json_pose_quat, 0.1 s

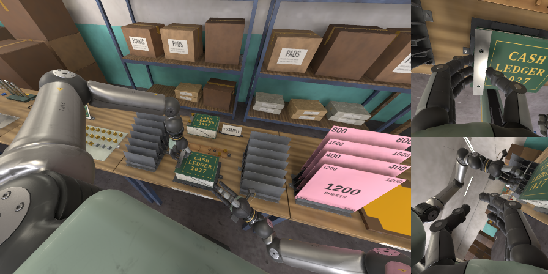R 344 70 191, 14 90 41, 42 32 -85, 32, tips 0 -27 146, 23 9 146, 0 23 147, -23 23 147. L 455 326 130, -2 -2 -100, 24 -97 1, 21, tips 0 21 145, 23 -18 147, 0 -18 146, -23 -18 146. Base. Camera 126 33 754, 60 27 -75, 41 -91 0
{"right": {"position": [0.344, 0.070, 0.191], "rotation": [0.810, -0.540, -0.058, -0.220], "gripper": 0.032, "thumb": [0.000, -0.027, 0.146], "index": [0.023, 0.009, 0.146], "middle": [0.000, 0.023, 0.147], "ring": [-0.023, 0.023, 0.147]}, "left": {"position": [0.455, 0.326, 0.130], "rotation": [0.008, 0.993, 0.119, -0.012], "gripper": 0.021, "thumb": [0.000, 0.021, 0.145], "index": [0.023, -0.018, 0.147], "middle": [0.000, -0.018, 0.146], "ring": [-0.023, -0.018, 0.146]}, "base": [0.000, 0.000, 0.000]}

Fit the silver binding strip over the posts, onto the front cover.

{"right": {"position": [0.344, 0.070, 0.192], "index": [0.023, 0.008, 0.146], "middle": [0.000, 0.023, 0.146]}, "left": {"position": [0.447, 0.325, 0.125], "rotation": [0.008, 0.996, 0.088, -0.012], "gripper": 0.006, "thumb": [0.000, 0.016, 0.143], "index": [0.023, -0.016, 0.146], "middle": [0.000, -0.017, 0.146], "ring": [-0.023, -0.016, 0.146]}}
